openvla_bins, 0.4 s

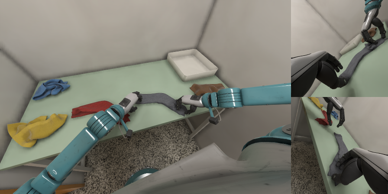R 201 71 561, -5 58 81, -76 -55 34, 25, tips 15 27 124, 21 67 125, 4 67 125. L -41 35 532, 23 18 96, -40 91 -7, 30, tips 15 -24 124, 21 -69 125, 4 -69 125. Base. Head -22 52. Camera 1306, 0 -61 -79

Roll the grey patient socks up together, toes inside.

128 130 130 128 128 128 65 128 128 128 128 128 128 128 128 128 128 128 128 128 128 128 81 128 128 128 128 128 128 128 128 128 128 128 128 128 128
